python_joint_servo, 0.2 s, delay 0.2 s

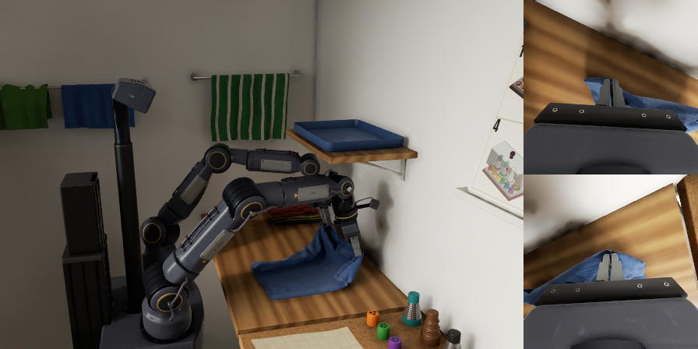R joints -8 39 8 59 -30 70 36, 643 -174 97, 31 0 -95, -30 -95 -10, 2. L joints -29 46 -20 55 -10 68 34, 644 88 95, 31 0 -95, 29 -95 9, 3. Torso joints 360. Base. Camera 49 -1439 729, 22 94 -27, 97 -23 -1
right.servo_j([-0.132, 0.688, 0.147, 1.033, -0.526, 1.219, 0.630])
right.gripper.move(0.002)
left.servo_j([-0.514, 0.802, -0.350, 0.967, -0.177, 1.188, 0.591])
left.gripper.move(0.003)
torso.move(0.360)
base.move(0.000, 0.000, 0.000)

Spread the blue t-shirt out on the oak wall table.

right.servo_j([-0.133, 0.680, 0.146, 1.044, -0.527, 1.216, 0.633])
left.servo_j([-0.519, 0.795, -0.351, 0.979, -0.179, 1.183, 0.593])
left.gripper.move(0.001)
base.move(-0.019, 0.001, 0.000)
